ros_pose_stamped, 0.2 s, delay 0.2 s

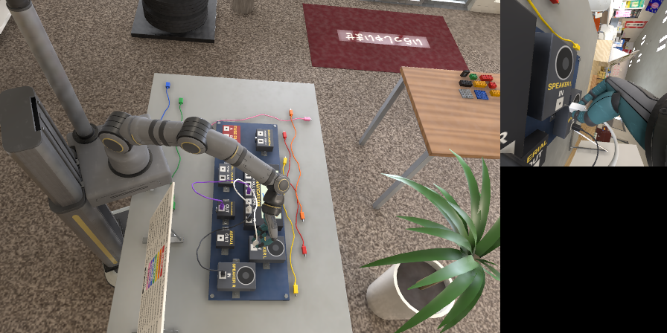R 363 -429 95, -71 -9 -70, 13 -99 0, 3, tips 13 27 104, 13 49 105, 6 38 53. Base. Camera 89 -705 1184, 29 44 -85, 91 -40 11
pose: {position: {x: 0.3628, y: -0.4287, z: 0.0946}, orientation: {x: 0.919, y: 0.059, z: -0.390, w: 0.024}}
gripper: {position: 0.0033}
thumb: {thumb_x: 0.0131, thumb_y: 0.0273, thumb_z: 0.1042}
index: {index_x: 0.0135, index_y: 0.0487, index_z: 0.1053}
middle: {middle_x: 0.0056, middle_y: 0.0377, middle_z: 0.0527}
base: {forward: 0.0000, left: 0.0000, turn_left: 0.000}

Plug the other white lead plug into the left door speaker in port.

pose: {position: {x: 0.3613, y: -0.4291, z: 0.0863}, orientation: {x: 0.928, y: 0.063, z: -0.368, w: 0.015}}
gripper: {position: 0.0000}
thumb: {thumb_x: 0.0142, thumb_y: 0.0391, thumb_z: 0.1003}
index: {index_x: 0.0153, index_y: 0.0375, index_z: 0.1012}
middle: {middle_x: 0.0056, middle_y: 0.0378, middle_z: 0.0527}
base: {forward: 0.0000, left: -0.0002, turn_left: 0.000}
